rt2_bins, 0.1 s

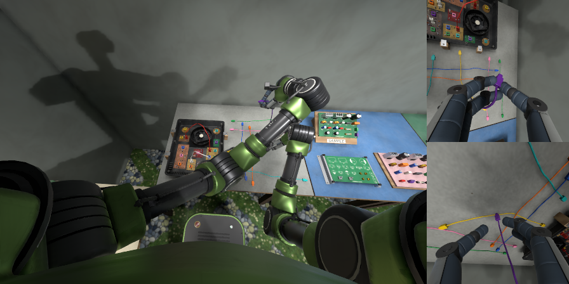R 531 -304 104, 17 30 -94, -60 79 14, 32, tips 0 -25 146, 12 16 147, -12 31 147. L 610 -190 337, 37 32 -87, 93 -7 37, 0, tips 0 10 146, 12 -10 144, -12 2 138. Base. Camera 102 2 802, 52 3 -85, 6 -100 0

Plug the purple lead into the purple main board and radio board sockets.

0 133 131 116 136 130 130 191 128 128 128 128 128 128 128 128 128 128 128 128 128 128 128 255 128 128 128 128 128 128 128 128 128 128 128 128
